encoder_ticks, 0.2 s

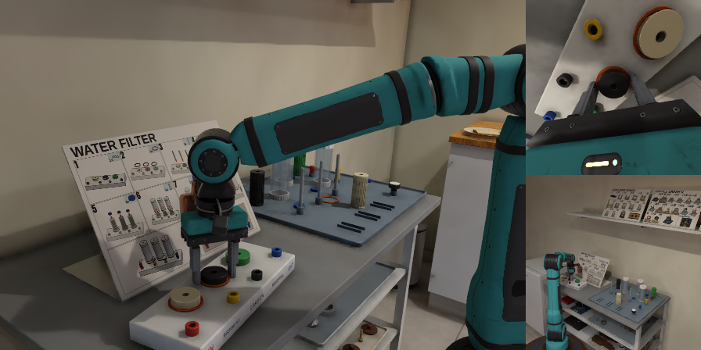R joints -36 -3 113 0 70 66, 500 321 47, 0 0 -100, 50 87 0, 57. Camera 10 891 461, 54 -79 -28, -82 -57 4
1636,2010,3335,2045,2845,2801,57

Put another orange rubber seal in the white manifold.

1635,2011,3335,2045,2846,2802,72
